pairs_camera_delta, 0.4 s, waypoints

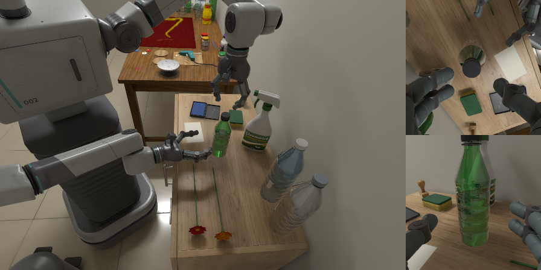R -7 26 744, 88 -24 41, 46 64 -61, 84, tips 0 -51 146, 12 50 147, -12 50 147. L 80 -112 659, -7 69 72, -89 -36 26, 46, tips 0 32 145, 12 -30 146, -12 -30 146. Camera 658, 7 -69 -72

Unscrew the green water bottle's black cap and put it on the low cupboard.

R: position x=+6 y=+1 z=+9 rotation rx=+1.6 ry=+1.5 rz=+0.8 thumb thumb_x=+0 thumb_y=+0 thumb_z=+0 index index_x=+0 index_y=+0 index_z=+0 middle middle_x=+0 middle_y=+0 middle_z=+0 | L: position x=-1 y=+3 z=+3 rotation rx=+0.0 ry=+0.7 rz=+0.5 grip=+1 thumb thumb_x=+0 thumb_y=+0 thumb_z=+0 index index_x=+0 index_y=+0 index_z=+0 middle middle_x=+0 middle_y=+0 middle_z=+0
